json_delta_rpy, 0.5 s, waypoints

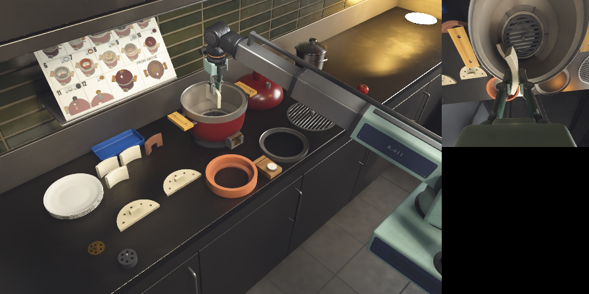R 886 153 257, 7 -1 -100, -11 -99 1, 13. Base. Camera -44 955 1028, 56 -50 -65, -67 -75 0

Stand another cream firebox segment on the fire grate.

{"arm": {"position": {"x": 6.3, "y": -109.4, "z": -61.7}, "rotation": {"roll": -0.9, "pitch": 4.1, "yaw": -23.9}, "grip": 0.00}, "base": {"forward": -0.1, "left": 0.0, "turn_left": 0.0}}
